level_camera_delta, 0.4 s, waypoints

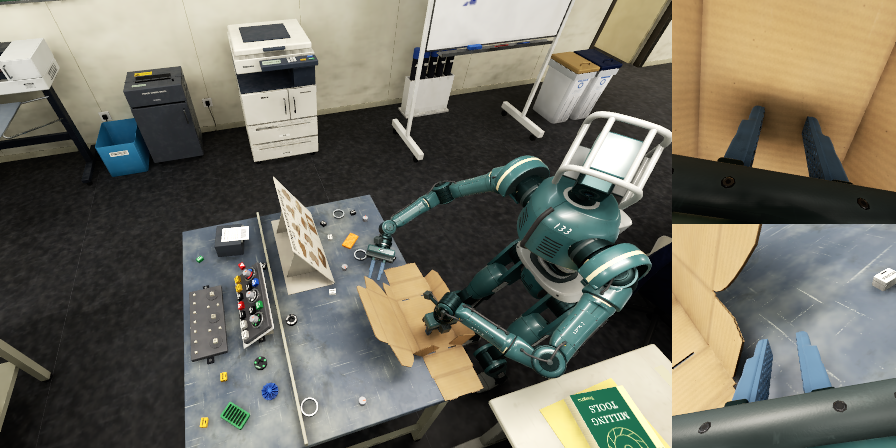R 164 1206 834, -28 47 -84, -95 0 31, 25. L 369 1234 618, -2 100 7, 96 0 28, 39. Base. Camera 2009, 1 73 68, 100 -1 0

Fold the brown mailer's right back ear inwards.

R496505460495493502551 L501514501502500499501 B500501500
